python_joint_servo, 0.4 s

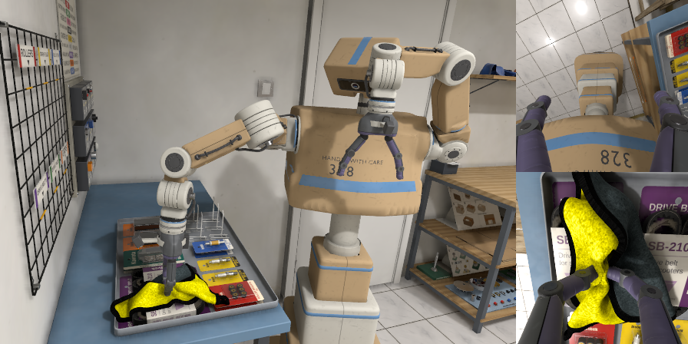R joints 108 4 119 92 56 9 -26, 383 -522 50, 9 -7 -99, -94 -34 -6, 4, tips 0 -10 145, 0 11 146. L joints 154 -18 -107 76 -64 67 -79, 281 -42 339, 0 0 -100, 0 -100 0, 126, tips 0 75 146, 0 -74 147. Torso joints 485. Base. Camera 1119 -345 566, -96 3 -28, 1 100 7
right.servo_j([1.879, 0.067, 2.083, 1.613, 0.971, 0.165, -0.461])
right.gripper.move(0.004)
right.move_thumb(0.000, -0.010, 0.145)
right.move_index(0.000, 0.011, 0.146)
left.servo_j([2.689, -0.317, -1.874, 1.318, -1.108, 1.162, -1.382])
left.gripper.move(0.126)
left.move_thumb(0.000, 0.075, 0.146)
left.move_index(0.000, -0.074, 0.147)
torso.move(0.485)
base.move(0.000, 0.000, 0.000)

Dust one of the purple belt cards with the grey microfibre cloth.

right.servo_j([1.886, -0.117, 2.117, 1.792, 0.962, 0.086, -0.423])
right.gripper.move(0.000)
right.move_thumb(0.000, 0.015, 0.131)
right.move_index(0.000, -0.025, 0.123)
left.servo_j([2.690, -0.324, -1.879, 1.309, -1.106, 1.167, -1.384])
